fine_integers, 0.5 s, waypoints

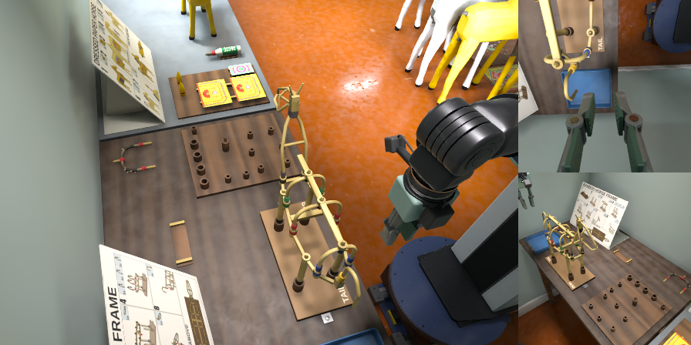R 561 88 333, 0 0 -100, -100 0 0, 23. Base. Camera 884 317 884, -20 -59 -79, -96 29 3
56134,8751,33340,-22156,22206,14,2300,0,0,0

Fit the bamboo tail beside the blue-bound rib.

done
